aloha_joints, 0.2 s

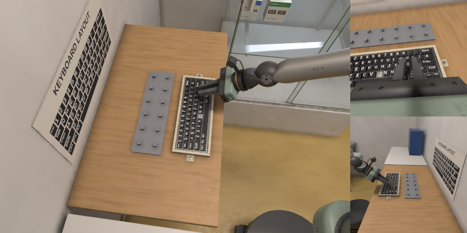R joints 103 69 65 107 130 -6 -27, 493 -428 905, 83 -3 -55, -3 -100 0, 15. Torso joints 520. Base. Camera 514 108 1652, 7 -49 -87, -99 -13 -1
[1.801, 1.202, 1.139, 1.868, 2.277, -0.099, -0.470, 0.13, 0.520, 0.000, 0.000, 0.000]

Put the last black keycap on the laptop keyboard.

[1.761, 1.100, 1.058, 1.986, 2.283, 0.030, -0.403, 0.00, 0.520, 0.000, 0.000, 0.000]
